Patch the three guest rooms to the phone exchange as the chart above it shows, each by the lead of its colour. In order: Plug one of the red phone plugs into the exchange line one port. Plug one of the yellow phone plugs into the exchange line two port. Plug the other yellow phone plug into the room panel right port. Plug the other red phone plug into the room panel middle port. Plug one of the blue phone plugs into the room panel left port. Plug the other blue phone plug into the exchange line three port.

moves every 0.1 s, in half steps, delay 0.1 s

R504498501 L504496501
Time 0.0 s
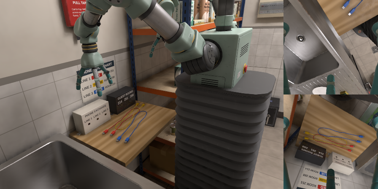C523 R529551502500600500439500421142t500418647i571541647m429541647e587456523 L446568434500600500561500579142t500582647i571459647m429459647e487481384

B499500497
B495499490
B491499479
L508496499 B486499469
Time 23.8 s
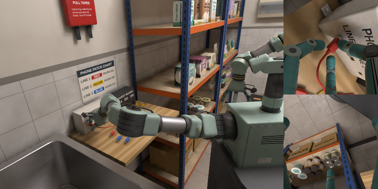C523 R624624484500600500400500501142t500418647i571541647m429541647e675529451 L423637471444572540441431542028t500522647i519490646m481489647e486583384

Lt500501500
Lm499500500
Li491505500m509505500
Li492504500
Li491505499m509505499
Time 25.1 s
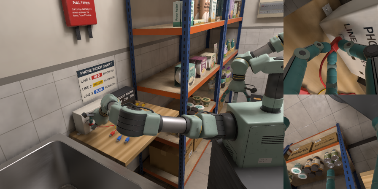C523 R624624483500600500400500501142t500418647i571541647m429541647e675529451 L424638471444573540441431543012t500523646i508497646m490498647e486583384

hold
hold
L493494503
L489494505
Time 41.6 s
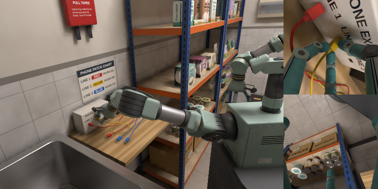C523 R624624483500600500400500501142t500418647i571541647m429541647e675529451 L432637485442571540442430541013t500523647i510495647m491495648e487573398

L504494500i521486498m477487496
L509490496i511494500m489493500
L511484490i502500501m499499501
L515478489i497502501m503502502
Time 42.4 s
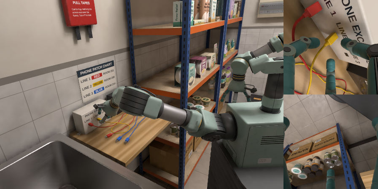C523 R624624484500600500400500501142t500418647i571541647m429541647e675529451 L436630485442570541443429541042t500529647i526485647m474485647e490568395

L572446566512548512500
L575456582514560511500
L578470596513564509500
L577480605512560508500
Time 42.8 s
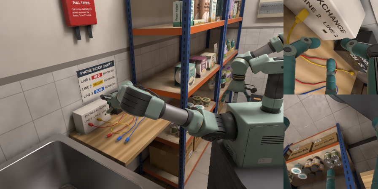C523 R624624483500600500400500501142t500418647i571541647m429541647e675529451 L450621499454563563463422550042t500529647i525485647m474485647e489571394

L577490610509550505500
L576498612508538503500
L573506610504526500500e471540590
L568514605500518500500e477536599
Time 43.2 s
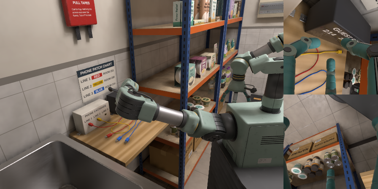C523 R624624484500600500400500501142t500418647i571541647m429541647e675529451 L466620524475558578483418555042t500529647i525485647m474485647e483578407

L559522594497512499500e485534597
L551528582497508499500e492530592
L544534572495504498500e507504587
L537542566495502498500e518484586
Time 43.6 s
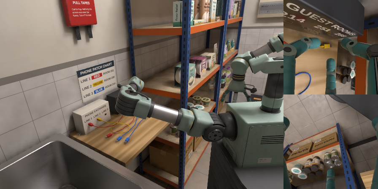C523 R624624484500600500400500501142t500418647i571541647m429541647e675529451 L476626541480560577485420559042t500529647i525485647m474485647e481582425

L535554561495502498500e522486585
L527556545495502498500e514502568
L517550527e508512545
L508536512
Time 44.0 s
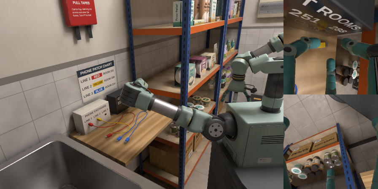C523 R624624484500600500400500501142t500418647i571541647m429541647e675529450 L481635550482564575485423562042t500529647i525485647m474486647e484581438

L505522502
L504508498
hold
hold
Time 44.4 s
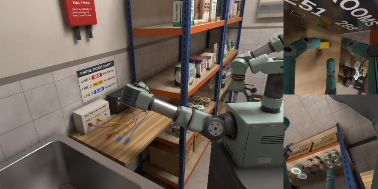C523 R624624483500600500400500501142t500418647i571541647m429541647e675529450 L481640551482563575485423562042t500529647i525485647m474485647e484582439

hold
L499506507503500501500
L497514517507498501500
L498522519508498503500
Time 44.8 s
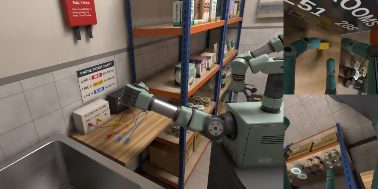C523 R624624483500600500400500501142t500418647i571541647m429541647e675529450 L481642553481561577485421560042t500529647i525485647m474486647e484584441

L500524513
L501522506
L503516501
L505508496
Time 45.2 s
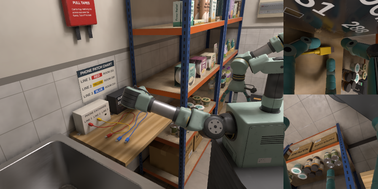C523 R624624484500600500400500501142t500418647i571541647m429541647e675529450 L480646555481560577486420559042t500529647i525485647m474485647e484587443

L508502494
L511498490500498500500
L515496489500496500500
L518496487497494499500
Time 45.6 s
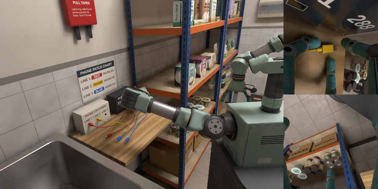C523 R624624483500600500400500501142t500418647i571541647m429541647e675529450 L482647554480560577485420558042t500529647i525486647m475486646e483588442

L519496489497492499500
L523496492497492499500
L523496492497494499500
L522496494497494499500
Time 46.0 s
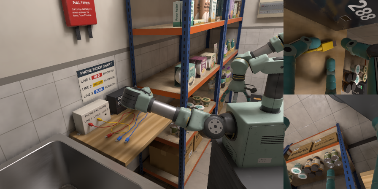C523 R624624484500600500400500501142t500418647i571541647m429541647e675529450 L486647552477562575481421559042t500529647i525486647m475486646e484587443

L516496497497496499500
L510494498497496499500
L500490496496498500500
L493482494493498499500
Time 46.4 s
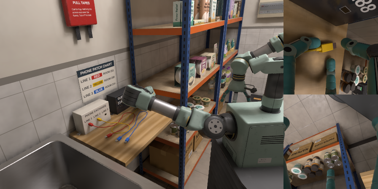C523 R624624484500600500400500501142t500418647i571541647m429541647e675529450 L487646552475564573479423560042t500529647i525486647m475486646e485585445

L486474493492496497500
L486472493492494497500
L486474493492494497500
L491480495493498499500
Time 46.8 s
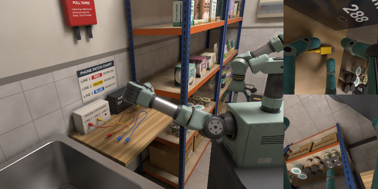C523 R624624483500600500400500501142t500418647i571541647m429541647e675529450 L484642551474568569476427564042t500529647i525486647m475486646e487580444

L494486496
L498494496497500499500
hold
hold
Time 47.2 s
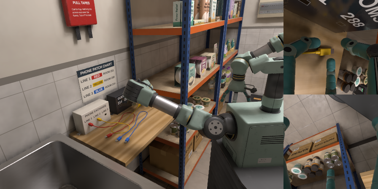C523 R624624484500600500400500501142t500418647i571541647m429541647e675529450 L483641551475570567475428565042t500529647i525486647m475486646e487579444

hold
L504500500503524505500t500495500i495503500m504502500
L505504502504546509500
L504512500506558508500t500495500i495503500m504502500
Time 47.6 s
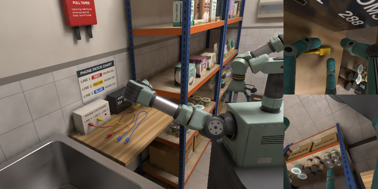C523 R624624484500600500400500501142t500418647i571541647m429541647e675529450 L484642551482569571487427567035t500525647i522487647m477487647e485581442

L504516500508554507500t500497500i497502500m504502500
L503522501507540506500t500494498i492505497m508504497
L503522501504524505500t500499500i499500500m502501500
L504520498
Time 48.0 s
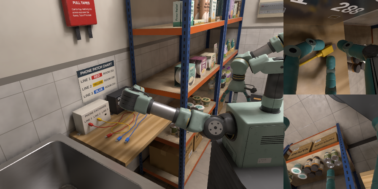C523 R623624484500600500400500501142t500418647i571541647m429541647e675529450 L485646552500566576508425565023t500520646i516491645m483490645e482589439

L505518496
hold
L503508497
Lm498496502
